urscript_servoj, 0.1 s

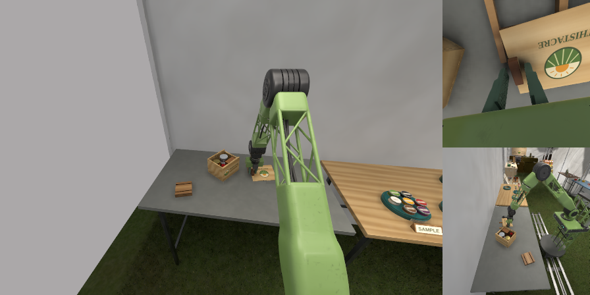R joints -2 47 106 -2 17 -3, 886 30 19, 17 0 -99, 11 -99 2, 32. Torso joints 683. Base. Camera 29 200 775, 84 5 -54, 5 -100 0
servoj([-0.0381, 0.8254, 1.8514, -0.0274, 0.2987, -0.0439])
rq_move(177)
set_torso([0.683])
set_base([0.000, 0.000, 0.0000])

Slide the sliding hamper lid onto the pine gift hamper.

rq_move(255)
